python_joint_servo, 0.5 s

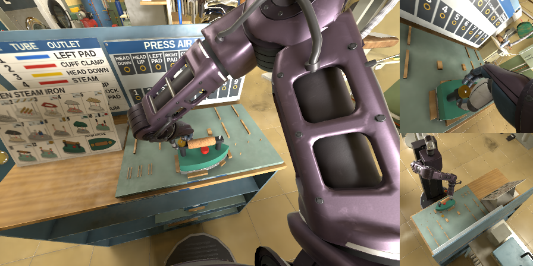R joints 130 -2 -123 113 -86 76 -38, 427 28 159, 0 0 -100, 78 -63 0, 34, tips 10 16 104, 21 62 105, 6 63 105, -8 34 50, -18 33 46. Torso joints 729. Base. Head -6 47. Camera 130 -8 520, 68 -7 -73, -10 -99 0
arm.servo_j([2.268, -0.027, -2.155, 1.973, -1.497, 1.326, -0.660])
arm.gripper.move(0.034)
arm.move_thumb(0.010, 0.016, 0.104)
arm.move_index(0.021, 0.062, 0.105)
arm.move_middle(0.006, 0.063, 0.105)
arm.move_ring(-0.008, 0.034, 0.050)
arm.move_little(-0.018, 0.033, 0.046)
torso.move(0.729)
base.move(0.000, 0.000, 0.000)
head.move(-0.105, 0.821)

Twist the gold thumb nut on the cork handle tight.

arm.servo_j([2.313, -0.015, -2.144, 1.970, -1.455, 1.326, -0.699])
arm.gripper.move(0.043)
arm.move_thumb(0.012, 0.013, 0.104)
arm.move_index(0.020, 0.065, 0.105)
arm.move_middle(0.005, 0.071, 0.105)
arm.move_ring(-0.008, 0.033, 0.054)
arm.move_little(-0.018, 0.032, 0.048)
